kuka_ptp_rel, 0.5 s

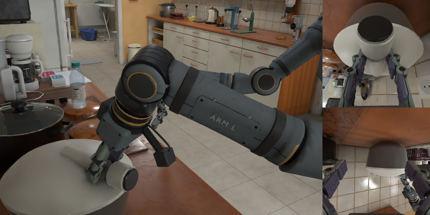R joints 39 -13 57 47 -74 -73, 651 87 969, 23 84 -49, -97 26 0, 106. L joints 26 56 85 67 -86 -18, 579 467 1057, 46 -20 -87, 29 95 -6, 37. Torso joints 763. Camera 350 905 1371, 25 -89 -37, -96 -27 2

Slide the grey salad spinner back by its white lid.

R: PTP_REL {A1 0.14, A2 0.00, A3 -0.25, A4 0.01, A5 0.08, A6 -0.04}
L: PTP_REL {A1 0.16, A2 -0.17, A3 -0.20, A4 -0.16, A5 -0.09, A6 -0.13}
L: GRIP(75.4)
